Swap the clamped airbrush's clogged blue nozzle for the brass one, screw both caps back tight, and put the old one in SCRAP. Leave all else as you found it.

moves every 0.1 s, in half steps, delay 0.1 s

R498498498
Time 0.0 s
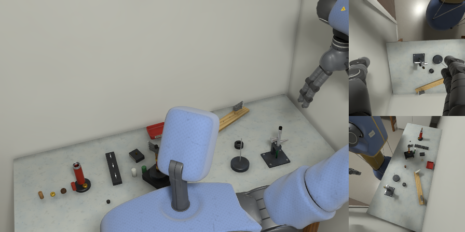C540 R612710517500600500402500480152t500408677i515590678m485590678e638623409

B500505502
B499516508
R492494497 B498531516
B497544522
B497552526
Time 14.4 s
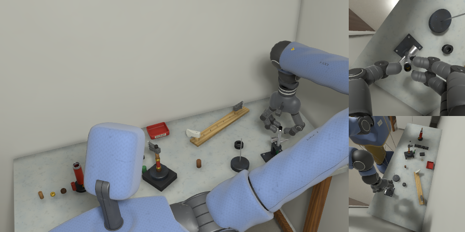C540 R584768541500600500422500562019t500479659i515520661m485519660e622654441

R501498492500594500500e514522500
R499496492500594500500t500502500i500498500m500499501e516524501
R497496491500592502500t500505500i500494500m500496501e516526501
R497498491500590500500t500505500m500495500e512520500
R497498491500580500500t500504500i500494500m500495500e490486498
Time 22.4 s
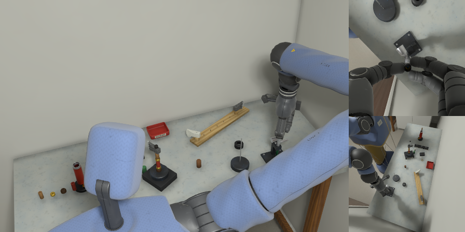C540 R583767539501600500546500589007t500484659i515515661m485512660e621651439

Rt500506497i500494497m500496498
Rt500513493i500489495m500493495
Rt500511494i500491495
Ri500490495
R498496498500498500500t500509495m500499500
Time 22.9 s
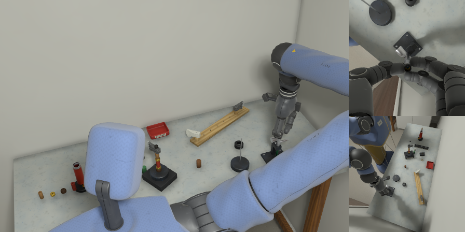C540 R584768538500600501551499586001t500486658i515515661m485504656e622652438

R500496500500478500500t500507496i500490495m500501501
R500496502498452500500t500506497i500491496m500502502e489484508
R500496502498428500500
R499496504500414498500
R499496504500408500500t500507496
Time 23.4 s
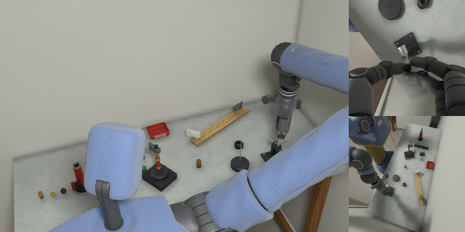C540 R584768539500600500520500598001t500486659i515515661m485504657e619649439

R497496504500406500500i500490495m500499499e480476509
R497496506500404500500t500509495i500489495m500498499
R495496505500404500500
R495496503500406500500e478478511
R493498503500404500500
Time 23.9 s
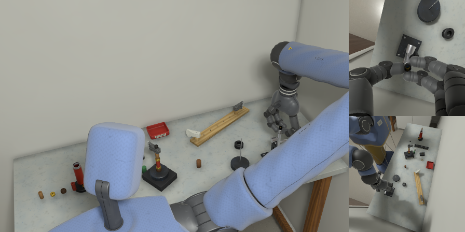C540 R584767541499600500429500570000t500486659i515514661m485503657e612641441

R491498503500402498500
R492498501502402500500e474474510
R492498501502402500500e474474510
R490498498500402498500e474476512
R490498498500402498500e474478512
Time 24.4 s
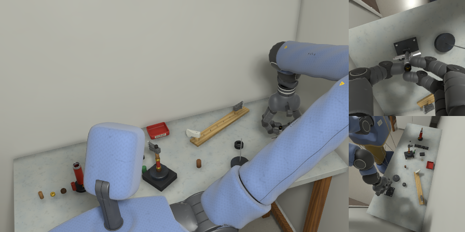C540 R583767541499600500400499494000t500486659i515515661m485503657e606634442

R490498496500400500500e474478508
R490498496500400500500e472476508
R491498494502402500500e472476508
R493498495502402500500e473478506
R493498493500402500500e473480506
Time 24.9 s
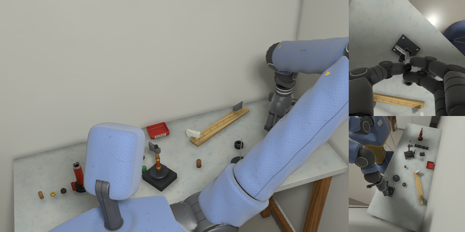C540 R581767541500600499455499411000t500486659i515515661m485503657e596625444

R495498491500402500500e473480506
R495498491502400500500e473480506
R497498491502402500500
R497498491500404500500
R499500492500406500500t500507496i500487493
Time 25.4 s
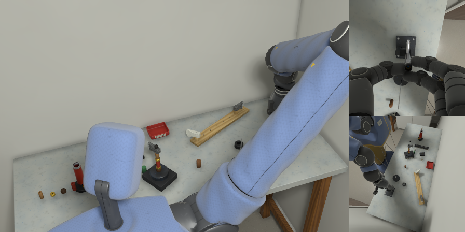C540 R581767539500600499537499407000t500487659i515516661m485503657e588619444

R501500492502406500500i500488494e475484506
R501500494502406500500e479488507
R503498494500406500500e495498505
R503498496500408502500t500506497i500489495e508506503
R505500497500418502500t500503498i500495498e533520495
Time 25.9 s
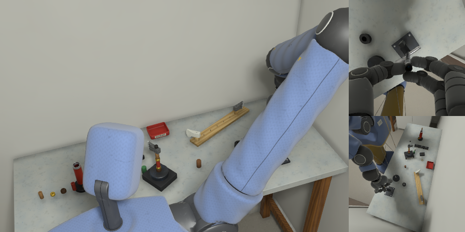C540 R581767538501600500596499471000t500488659i515516661m485503657e581614444

R504498499500430500500t500499500i500500501e563542488
R502498498t500498500i500502500m500502500e573552486
R498498498500504500500t500497500i500504500m500504500e568550491
R496498497500544500500t500496499i500505499m500505500e553542497
R492496499500574500500t500493500i500506499m500512502
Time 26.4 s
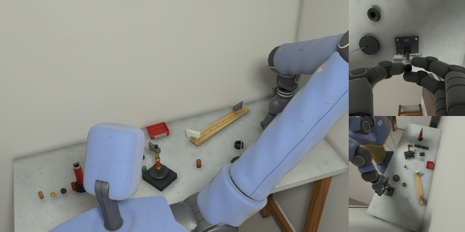C540 R582767538500600500599500516004t500485659i515518662m485504657e595623440

R492496499500590500500t500494500i500502499m500512503
R492496501500594500500t500497500i500499499
R494498501500596500500m500506502
R496498501500596500500
R495496503500594500500
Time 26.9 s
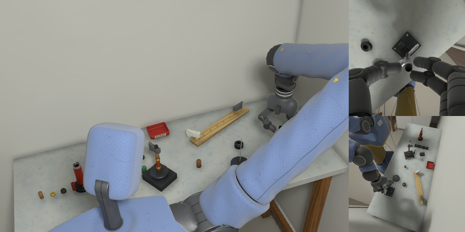C540 R581767538500600500579500439018t500479658i515521660m485518659e603631440

R497496504500594500500
R497496504500594500500
R497498504498594500500e520524513
R500498502498596500500
R499496504500598500500
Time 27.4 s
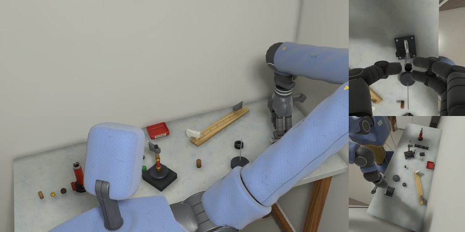C540 R580767540500600500500500400018t500479658i515520660m485519660e610638441

R502496502500598500500
R504498501500598500500
R504498503500596500500
R504496501500590500500e507510505
R504496499500588500500e499500504
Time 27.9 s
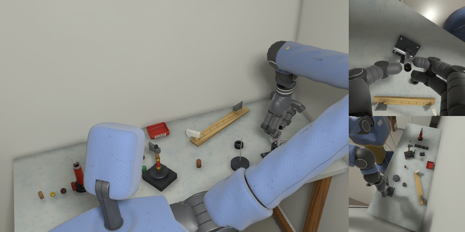C540 R582767542499600500415499447018t500479658i515520660m485519660e616646442

R503496496500592500500
R505498497500596500500
R507498497500596500500
R505496497500596500500
R501496494500596500500
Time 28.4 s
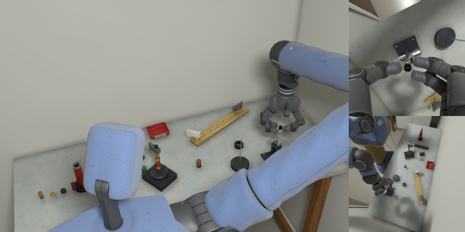C540 R583767541499600500403499525018t500479658i515520660m485519660e620650441

R501496492498594500500e514522500
R501496492498594500500e514522500
R501498492500594500500e516526499
R501498492500594500500
R500496490500594500500t500506500i500495500m500495500
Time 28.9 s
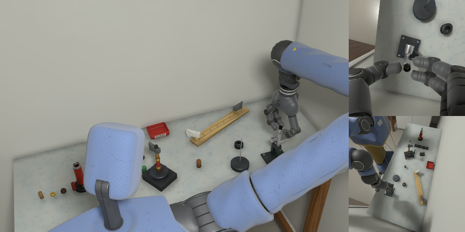C540 R584767540499600500468500595018t500479658i515520660m485519660e625658440

R497496491500590500500e510518500
R497498493500584500500i500495500m500495500e484474497
R495498493500568500500t500503500i500495500m500495500e464442496
R495496493500548500500t500498500i500495500m500495500e474458498
R497496495500528500500i500500499m500495500
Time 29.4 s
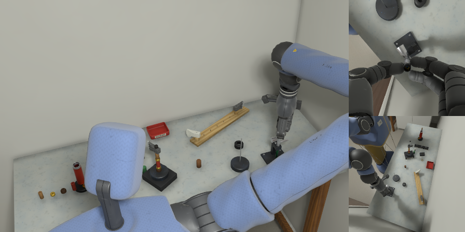C540 R584767539500600500538500593008t500484659i515515660m485514660e622653439

R500498498500514500500i500500499m500495500
Rt500502499i500497498m500499499
Rt500506498i500494498m500498498
R497496495502500500500t500509496i500492497m500497497
Rt500505498i500494498m500498499
